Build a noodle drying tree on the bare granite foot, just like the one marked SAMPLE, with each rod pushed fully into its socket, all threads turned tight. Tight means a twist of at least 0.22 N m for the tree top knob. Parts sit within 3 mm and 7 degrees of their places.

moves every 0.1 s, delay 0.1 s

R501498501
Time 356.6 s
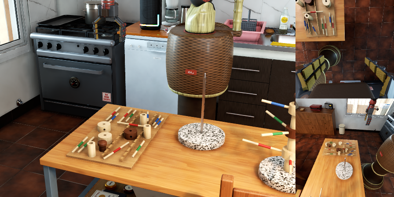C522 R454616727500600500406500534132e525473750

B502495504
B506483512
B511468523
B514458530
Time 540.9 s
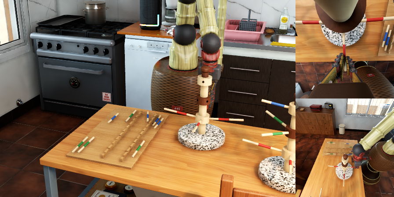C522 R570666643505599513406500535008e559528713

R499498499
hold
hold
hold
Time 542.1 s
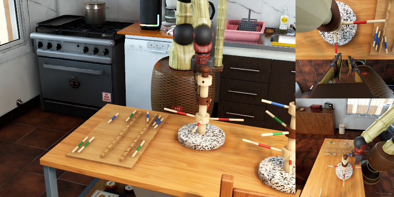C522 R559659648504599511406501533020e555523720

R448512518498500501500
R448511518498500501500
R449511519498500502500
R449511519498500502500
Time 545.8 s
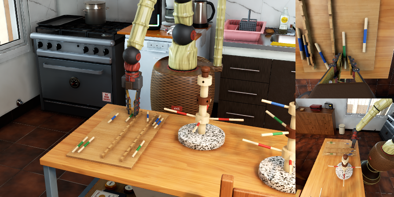C522 R485691674501600500406501533020e519534721

R500501500500500500490
R500501500500500500490
R500501501500500500490
hold
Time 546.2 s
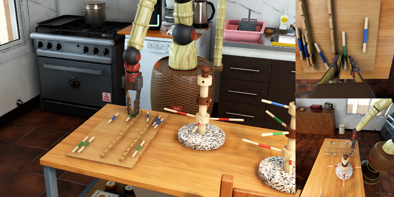C522 R485691674500600500406500533020e519534720

R501500501500500500482
R501500501
hold
hold
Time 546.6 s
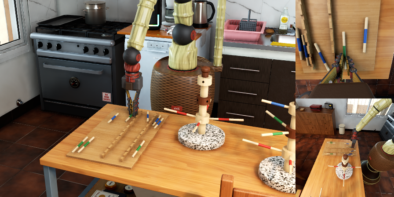C522 R485691674500600500406500533008e519535720

R501496501
R501491501
R502480499
R505467499500498500500
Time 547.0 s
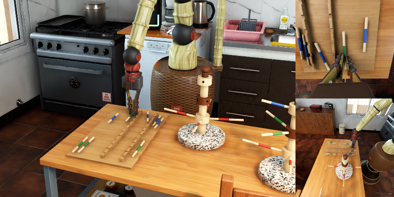C522 R485690674500600500406500533008e519534721

R515461495501494500500
R529463490502490500500
R539467485503486500500
R543470483503484500500
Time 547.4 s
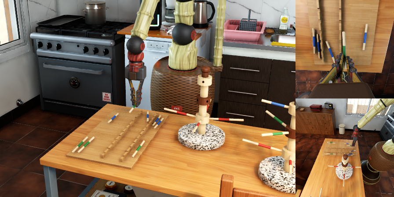C522 R489678673500600500404500528008e527526727

R544470482503484499500
R544470483503484499500
R543470484503484499500
R543471484503484499500
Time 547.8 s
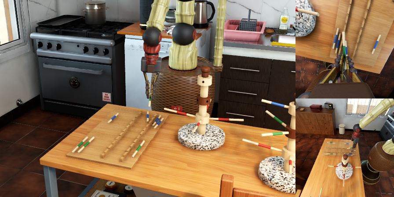C522 R508665664498600505400498504008e538521730

R543471483503484499500
R543471483503484499500
R543470483503485499500
R542471483504485499500
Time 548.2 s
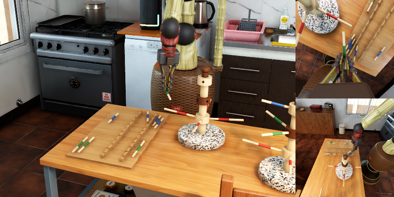C522 R526653657496600509402498481008e546518731

R538474484503486499500
R531480487502488499500
R523488489501492499500
R514497489501495499500
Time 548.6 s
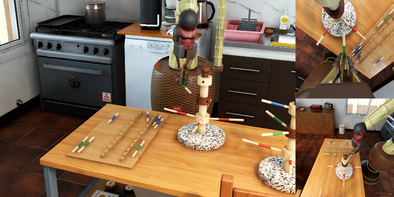C522 R540644651494599512407499464008e551517730

R508503490
R504505492
R503503496
R502501498
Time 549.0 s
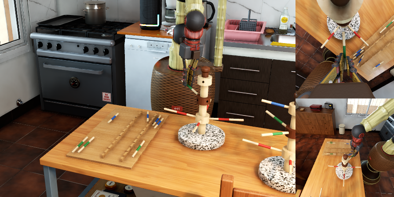C522 R546644646494599513409500458008e552519726

hold
Re499507496
R499499500
R499499501
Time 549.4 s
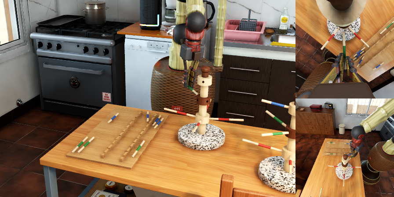C522 R547644645494599513409500458008e552519725

hold
hold
hold
R498498502
hold
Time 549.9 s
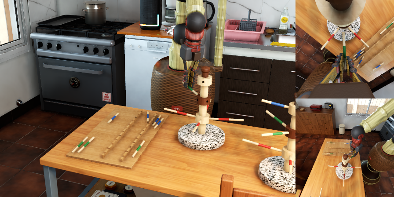C522 R547644645494599513409500458008e552520725

hold
hold
R501498499
R502499496
R502499494
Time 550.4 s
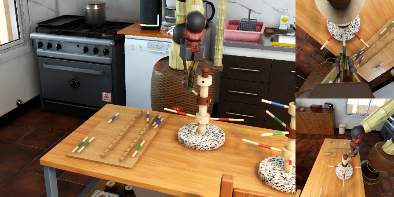C522 R546644645494599513409500458008e552520725

R502500493
R503500492
R504500492
R504500492
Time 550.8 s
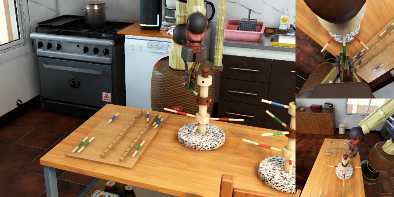C522 R548645641494599513409500458008e553521722

R504500493
R502499496
hold
hold
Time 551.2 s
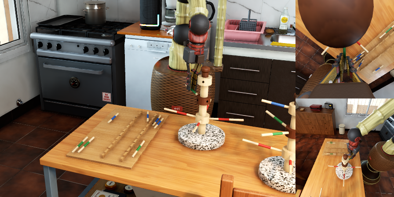C522 R549645638494599513409500458008e553522719

R500498500499500500512
hold
hold
hold
hold
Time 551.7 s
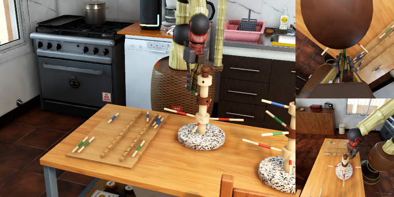C522 R549645638494599513409500458013e553522719

hold
R499495502
R499490502
R494484499500502500500
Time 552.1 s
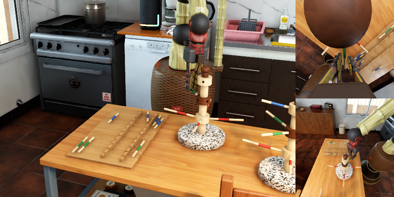C522 R549644638494599512409500458020e553522720

R486480493499505499500
R475486483498508499500
R465500474498512499500
R460514470498515500500
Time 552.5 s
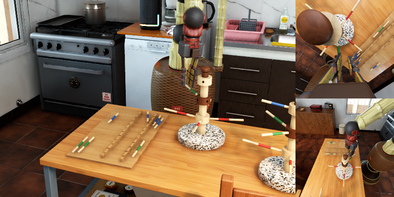C522 R542638633496599511406500466020e551521720

R458519468497515500500
R459520469497515500500
R460521470496515500500
R462525471496515500500
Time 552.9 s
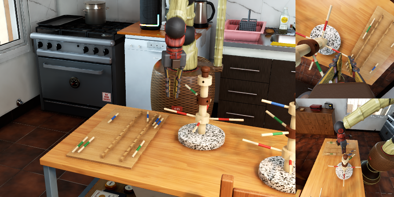C522 R525647620499600509401501487020e543528707

R464529472496515501500
R465533473496515501500
R467535474496515501500
R467536475496515501500
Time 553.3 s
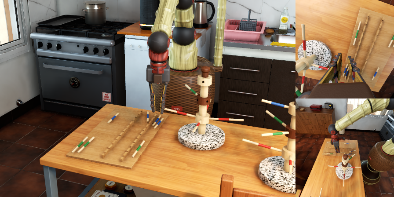C522 R511660608501600505400500509020e535539695

R467536475496515501500
R470536478496514501500
R476536482497511501500
R485529488497507501500
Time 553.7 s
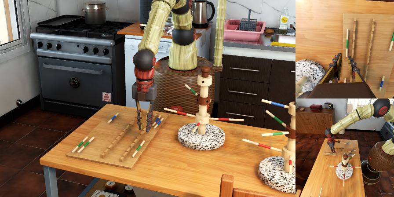C522 R499673599501600502404500527020e527552685

R494519495
R499509500
R501505502
R500503501
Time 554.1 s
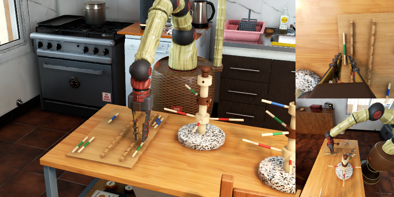C522 R495683595500600500406500533020e524559681

hold
R500499501500501500500
R500498501
hold
